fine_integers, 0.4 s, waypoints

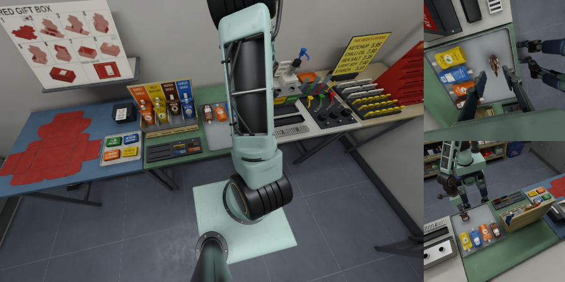R 424 -169 164, 0 0 -100, -100 -1 0, 46. Base. Camera -15 121 758, 49 -10 -87, -20 -98 0
42407,-16930,16439,-22312,22056,-43,4639,0,0,0

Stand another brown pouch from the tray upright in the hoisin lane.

42411,-16980,15403,-24816,18868,-741,6038,-12,12,0
